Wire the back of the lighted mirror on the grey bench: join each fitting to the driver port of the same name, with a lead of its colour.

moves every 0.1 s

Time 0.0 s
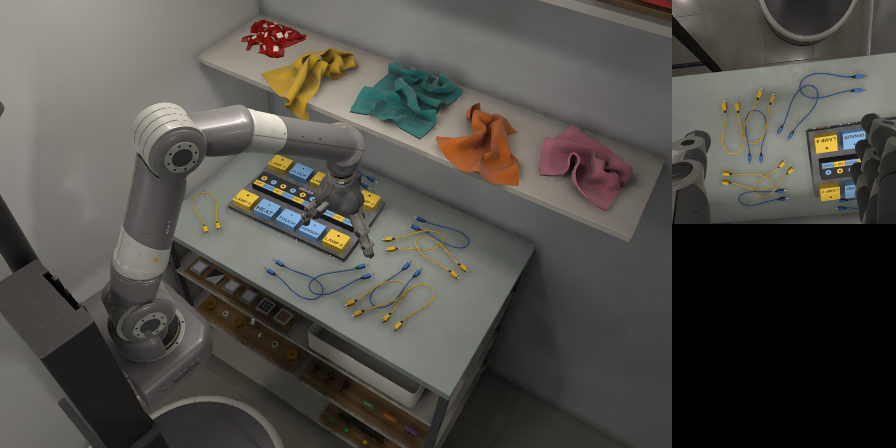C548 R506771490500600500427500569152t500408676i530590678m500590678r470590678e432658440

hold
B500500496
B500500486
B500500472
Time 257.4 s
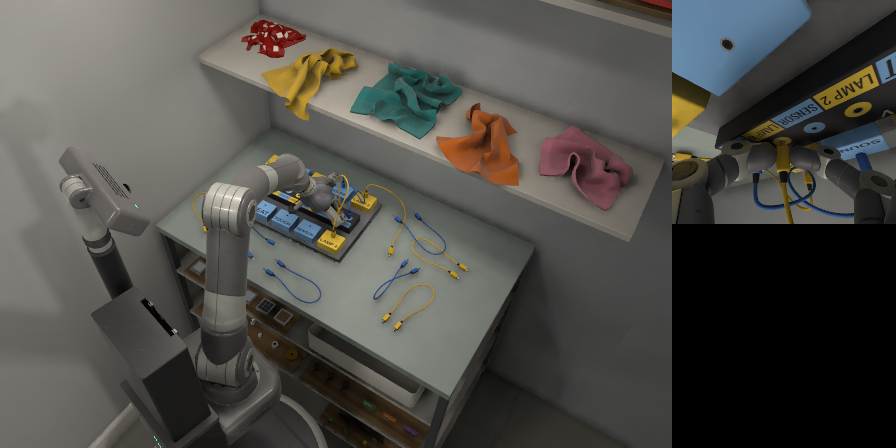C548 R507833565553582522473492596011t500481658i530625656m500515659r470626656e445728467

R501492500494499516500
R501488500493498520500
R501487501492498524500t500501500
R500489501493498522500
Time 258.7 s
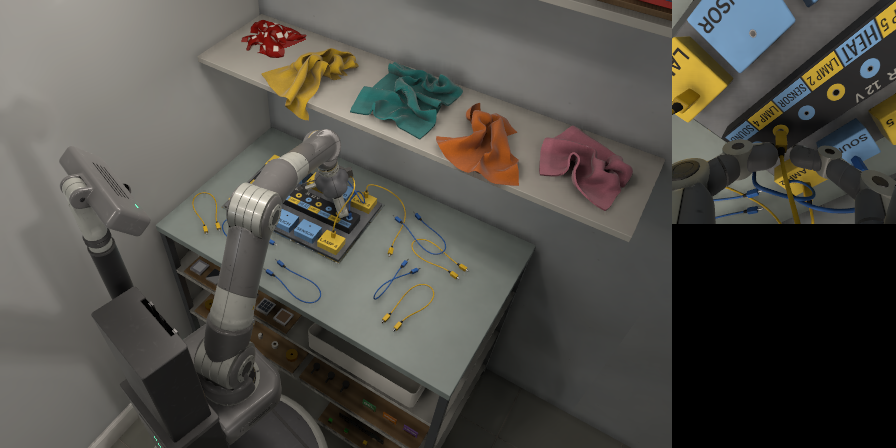C548 R507828565518598512473493596009t500483658i530625656m500515660r470625657e458731470

Rt500504500m500495500
Rt500499500m500499500
Rt500505496i500497503m500489494r500498502
Rt500513492i500494506m500478486r500495505
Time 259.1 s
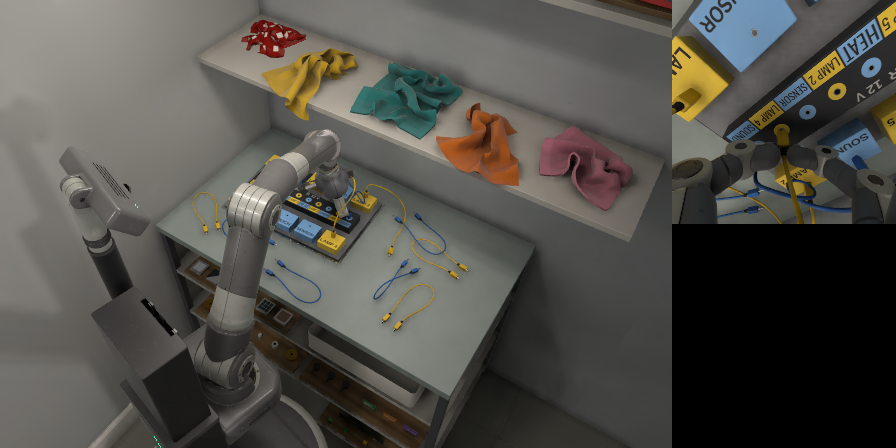C548 R507827565518598512473493596005t500484658i530625657m500513660r470625657e458731470

Rt500519487i500493506m500470478r500492507
Ri500492506r500492507
Rt500520487i500492506r500492506
R499501501i500492506m500470478r500492506
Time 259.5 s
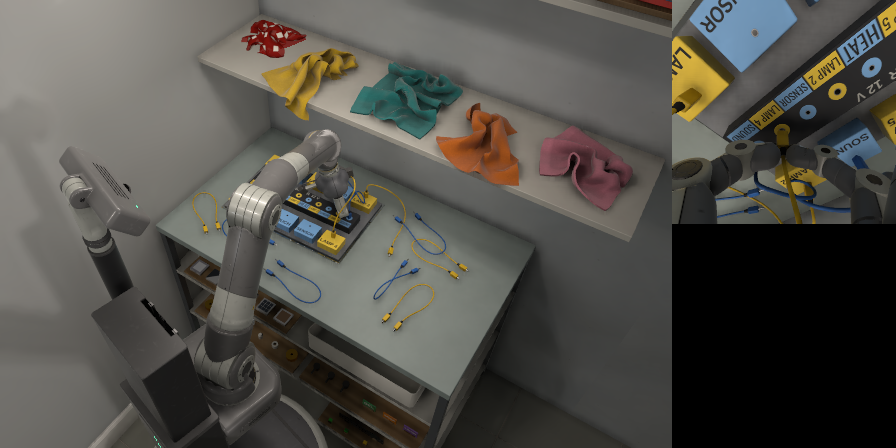C548 R507827565518598512474494596005t500484658i530615665m500512660r470615665e458731470

R500503501i500492505r500493505
R500506501i500492505m500469477r500493505
R500509501i500492505
R500512501i500492505r500498501
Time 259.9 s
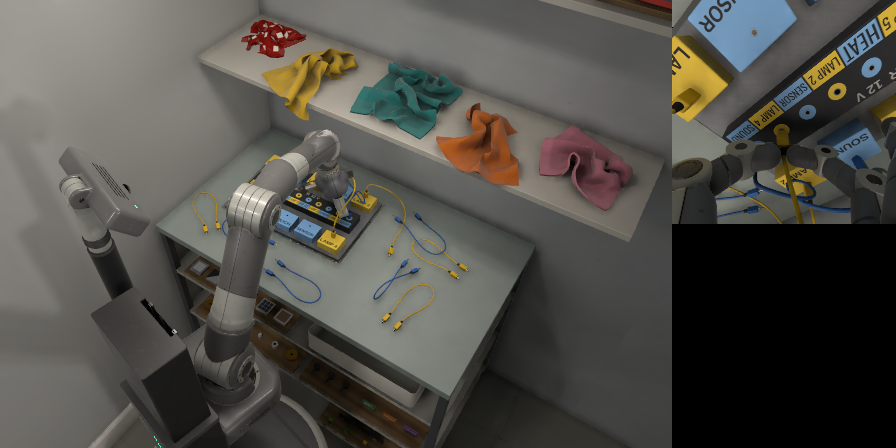C548 R507828565519598512473493596005t500485658i530607670m500513661r470608670e458731470

R500514501t500520487i500493504
R501516500
R501517500r500498501
R501517501i500498501r500496502
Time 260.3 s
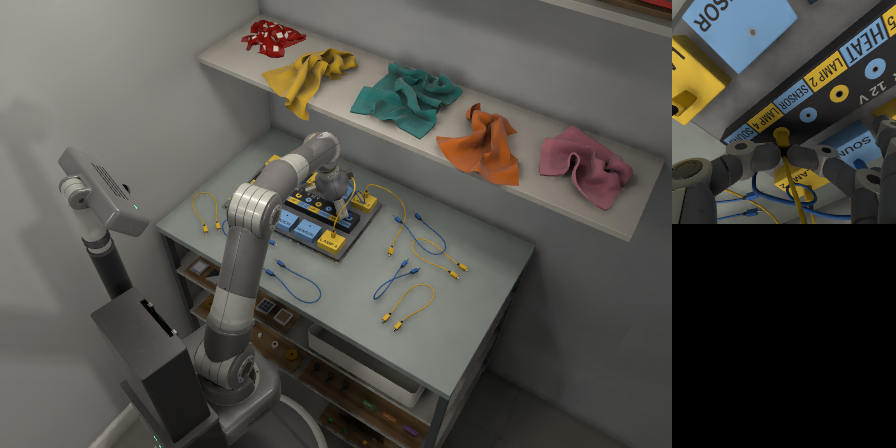C548 R507829565519597512473493596005t500485658i530599675m500513660r470606671e458731470

R501517501
R501517501i500498501m500469478r500496502
Rr500496502
hold
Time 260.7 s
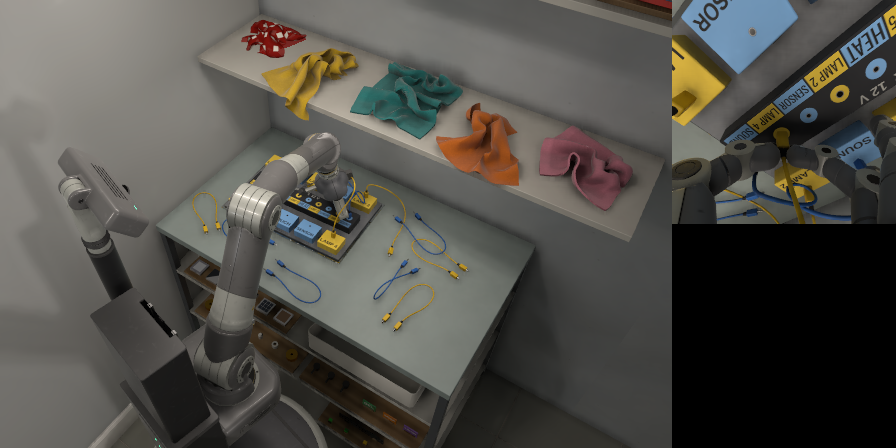C548 R507829565519597513473493596005t500484657i530597676m500513660r470601673e458731470

R501516501i500499500
R501509501t500515491i500505497m500476485r500503498
R500501500t500504497i500516491m500492495r500512493
R497498499500500498500t500495500i500522486m500506500r500517488
R493496498501500496500t500493500i500520486m500508500r500519486
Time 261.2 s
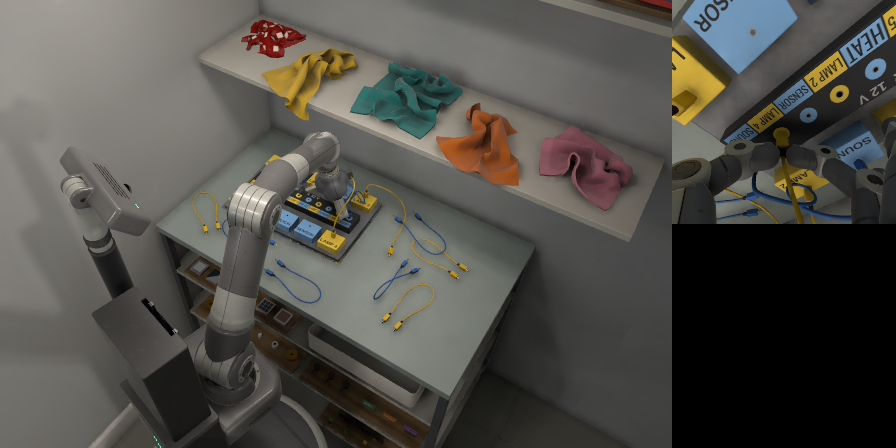C548 R507829565520597512473493596006t500483657i530611668m500512659r470611668e458731469

R487489496502501493500t500493501m500510501
R483484494503501490500t500496501i500508493m500505501r500508493
R479475489504501489500t500499500r500503497
R479468482504501488500i500502498
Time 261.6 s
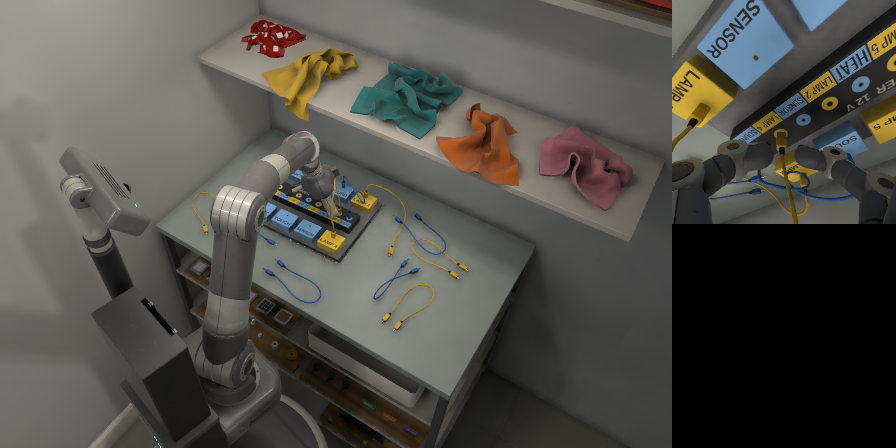C548 R500822562532593516473493596020t500477658i530624658m500521660r470624657e449726462

R478464473503503487500
R477463466503506488500
R480463460501512492500
R486465455499520496500
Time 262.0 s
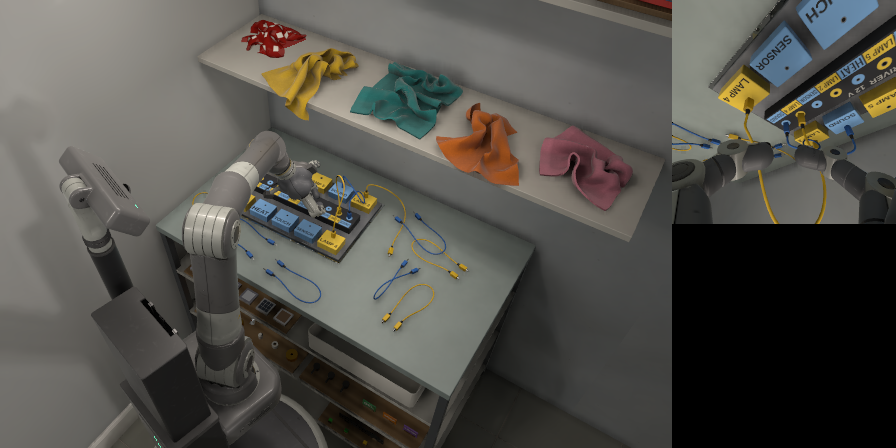C548 R491807550548586518479492597020t500478658i530625657m500521660r470624657e439720443

R493468455498527501500
R499471456498531506500
R507476462498534508500
R513481468499534508500
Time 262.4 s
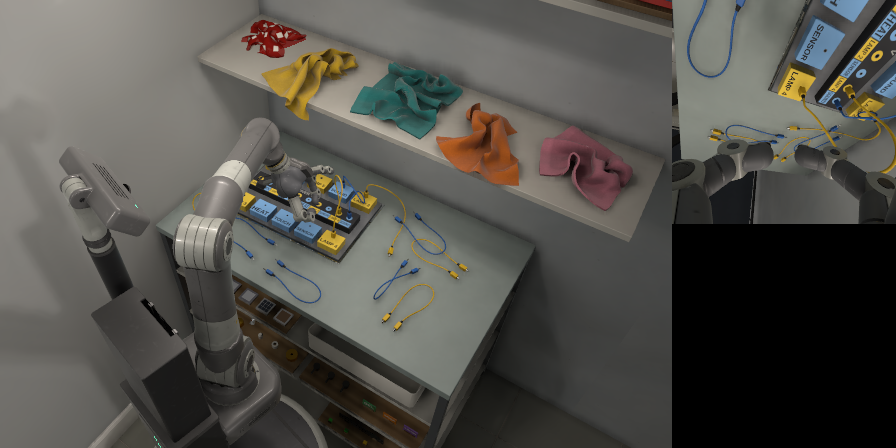C548 R489792528546588494526493596020t500478658i530625657m500521660r470624657e437719437

R518487475501534508500
R523489477502535508500
R525492479503535508500
R525494481505534507500
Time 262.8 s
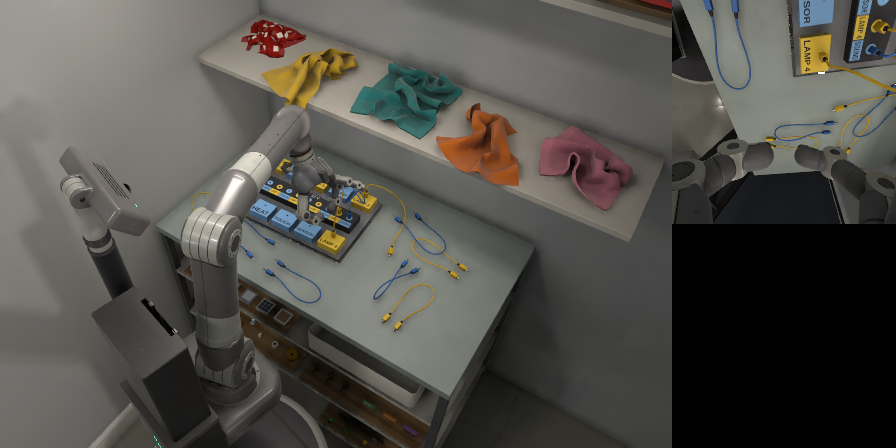C548 R498787517528594478571495570020t500478658i530625657m500521660r470624657e441720441

R527498484506533505500
R530503487507533504500
R533508489507533503500
R534510490508533501500
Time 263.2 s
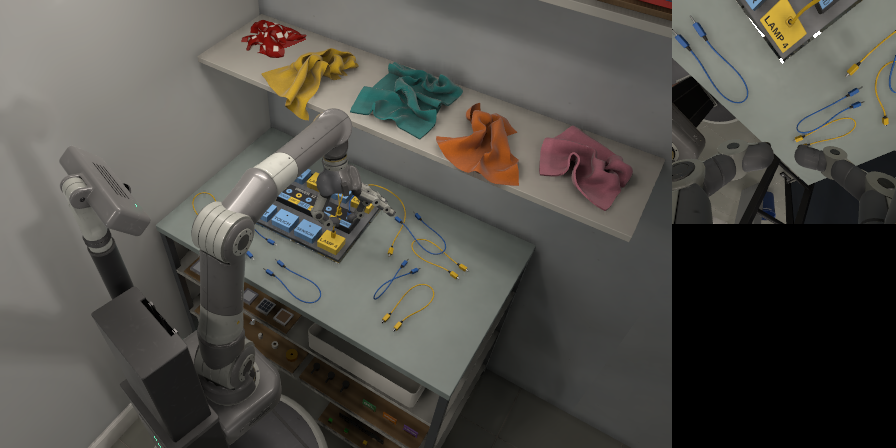C548 R510788511510597479597496525020t500478658i530625657m500521660r470624657e446721445

R534514492509533500500
R532516494510532499500
R532520496510532497500
R531524498510532496500
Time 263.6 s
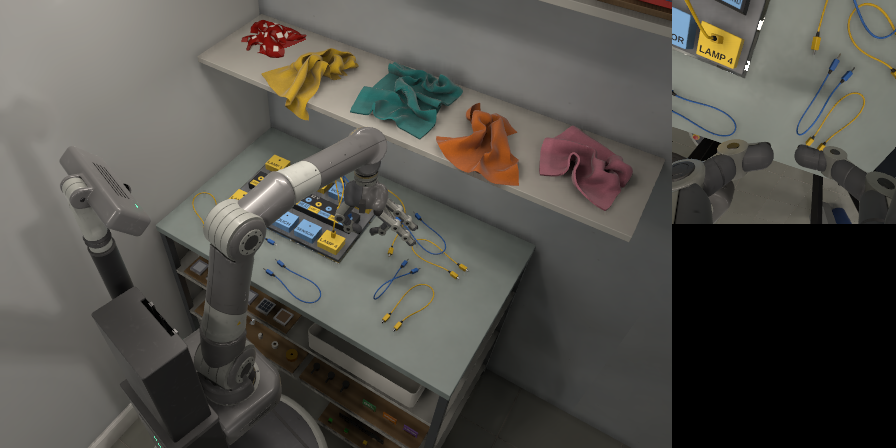C548 R523794508503599488598495480020t500478658i530625657m500521660r470624657e451722447

R530528501511531494500
R531530502511531493500
R531531503510531492500
R531533504509532491500
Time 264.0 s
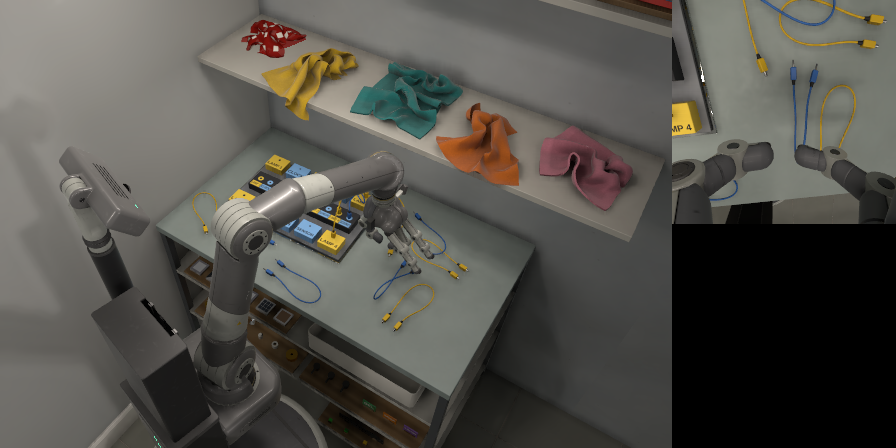C548 R539809509510599501571494430020t500478658i530625657m500521660r470624657e455723449

R531535505508532491500
R531537506507531491500
R530538506505529491500
R526536506504526492500
